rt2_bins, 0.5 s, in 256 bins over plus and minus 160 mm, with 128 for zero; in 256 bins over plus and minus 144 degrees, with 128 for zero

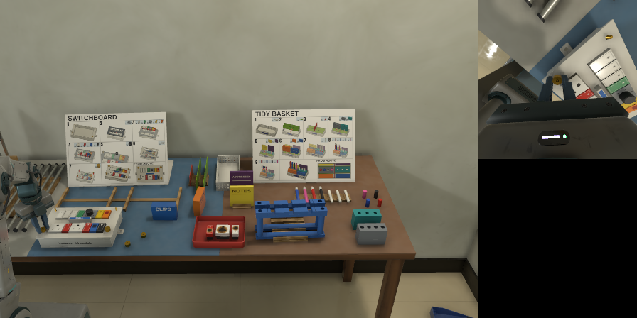R -42 432 72, 1 0 -100, 57 82 0, 18. Base. Camera 727 -669 1064, -6 84 -54, 100 6 -2

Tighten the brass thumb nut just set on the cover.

0 128 128 128 128 128 71 254 128 128 128
